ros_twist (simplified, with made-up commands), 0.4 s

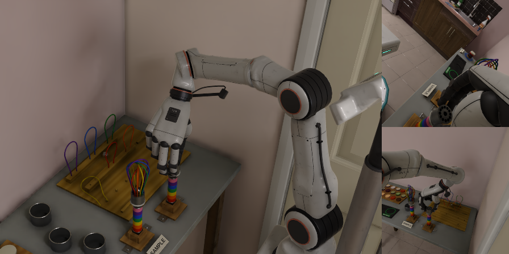R 496 -30 180, 2 0 -100, -17 99 -1, 33, tips 22 39 176, 34 93 178, 9 93 178, -14 57 94, -31 55 85. Base. Camera -148 1135 1395, 36 -69 -63, -86 -50 6

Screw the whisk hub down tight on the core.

twist: {linear: {x: -0.002, y: -0.001, z: -0.001}, angular: {x: 0.00, y: 0.01, z: 0.03}}
gripper: {position: 0.023}
thumb: {thumb_x: 0.000, thumb_y: 0.022, thumb_z: -0.004}
index: {index_x: -0.002, index_y: -0.010, index_z: -0.002}
middle: {middle_x: 0.000, middle_y: -0.014, middle_z: -0.004}
ring: {ring_x: 0.000, ring_y: 0.000, ring_z: -0.004}
little: {little_x: 0.002, little_y: -0.001, little_z: -0.005}
cmd_vel: {linear: {x: 0.000, y: 0.000}, angular: {z: 0.000}}
